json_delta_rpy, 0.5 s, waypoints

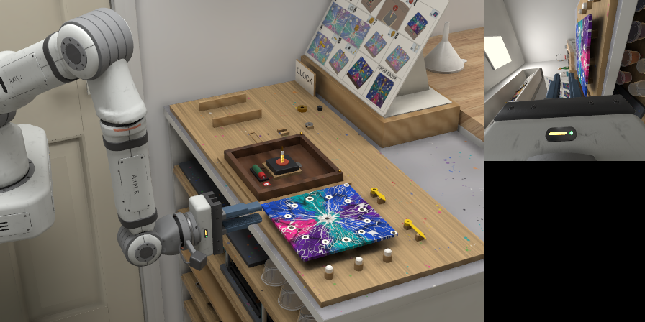R 541 -272 98, 99 15 0, 0 0 -100, 16. Base. Camera 235 -1494 952, 20 84 -51, 97 -24 -2

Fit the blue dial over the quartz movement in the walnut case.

{"arm": {"position": {"x": 34.2, "y": 2.0, "z": -52.8}, "rotation": {"roll": -0.1, "pitch": 0.1, "yaw": 0.0}}, "base": {"forward": 0.3, "left": 0.0, "turn_left": 0.0}}
